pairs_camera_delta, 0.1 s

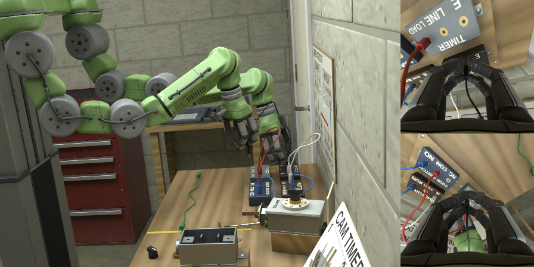R 129 31 1375, 25 90 36, -61 -14 78, 0, tips 18 -5 147, 18 5 147, -18 6 147, -18 -9 147. L 257 80 1455, 32 94 11, 53 -27 80, 0, tips 18 4 146, 18 -7 146, -18 -10 146, -18 6 146. Base. Camera 544, -10 -96 -25

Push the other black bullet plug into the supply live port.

R: position x=+2 y=+1 z=+0 rotation rx=+0.0 ry=+0.0 rz=+0.1 grip=+1 thumb thumb_x=+0 thumb_y=+14 thumb_z=-7 index index_x=+0 index_y=-23 index_z=-12 middle middle_x=+0 middle_y=-21 middle_z=-11 ring ring_x=+0 ring_y=+22 ring_z=-11 | L: position x=-3 y=+18 z=+6 rotation rx=+0.9 ry=-0.5 rz=+1.9 thumb thumb_x=+0 thumb_y=-14 thumb_z=-7 index index_x=+0 index_y=+20 index_z=-10 middle middle_x=+0 middle_y=+21 middle_z=-10 ring ring_x=+0 ring_y=-20 ring_z=-10 | base forward=+0 left=+0 turn_left=+0.0
